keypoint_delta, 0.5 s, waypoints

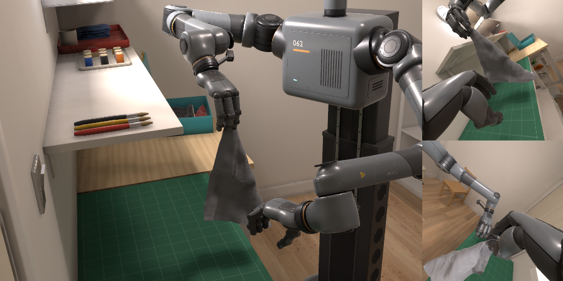R 21 400 1079, 8 99 -13, 40 -15 -90, 0, tips 15 44 121, 24 55 124, 6 55 124, -13 51 121. L 103 609 912, -28 91 31, 62 42 -66, 40, tips 17 -18 123, 26 -75 125, 6 -75 125, -15 -76 121. Base. Camera 1581, -2 38 93, 100 6 0

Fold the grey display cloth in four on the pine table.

R500500500t505517492i499487494m500495498r500500500 Lt500500500i500500500m500500500r500500500 B500500500
